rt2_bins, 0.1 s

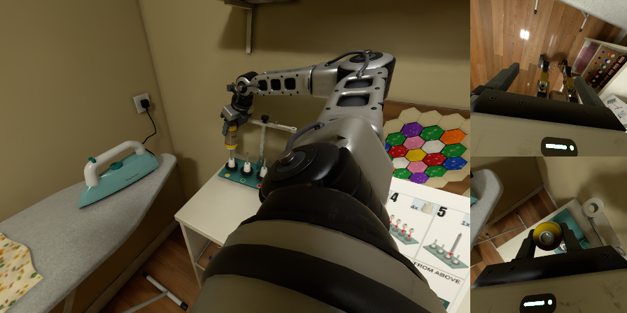R 349 -643 218, 39 -18 -90, -41 -91 0, 48. L 340 147 311, 0 0 -100, 0 -100 0, 110. Base. Head -66 35. Camera 76 -80 536, 33 -74 -58, -91 -41 0

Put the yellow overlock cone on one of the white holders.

0 128 128 123 128 128 128 155 128 128 128 128 128 128 0 128 128 128 128 128
